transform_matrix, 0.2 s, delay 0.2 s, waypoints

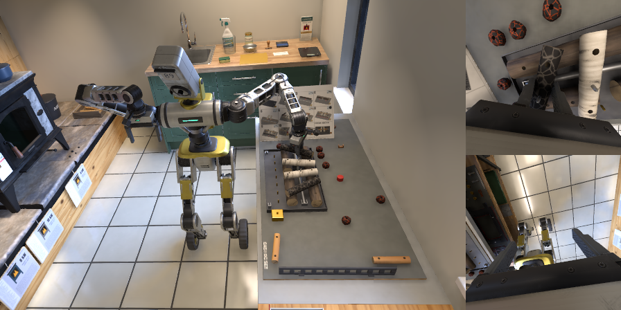R 303 -157 340, 0 0 -100, 0 -100 0, 110. L 94 523 89, -15 9 -99, 85 -50 -17, 33. Base. Camera 1377 326 1037, -80 -9 -60, -4 100 -9
right matrix: 1.000 0.000 0.000 0.303 0.000 -1.000 0.001 -0.157 0.000 -0.001 -1.000 0.340; gripper: 0.110
left matrix: 0.504 0.851 -0.149 0.094 0.864 -0.497 0.085 0.523 -0.002 -0.172 -0.985 0.089; gripper: 0.033
base: 0.000 0.000 0.000

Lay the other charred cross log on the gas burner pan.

right matrix: 1.000 0.000 0.000 0.303 0.000 -1.000 0.000 -0.157 0.000 0.000 -1.000 0.340
left matrix: 0.504 0.850 -0.150 0.094 0.863 -0.497 0.086 0.523 -0.002 -0.173 -0.985 0.080; gripper: 0.000
base: -0.001 0.000 0.000
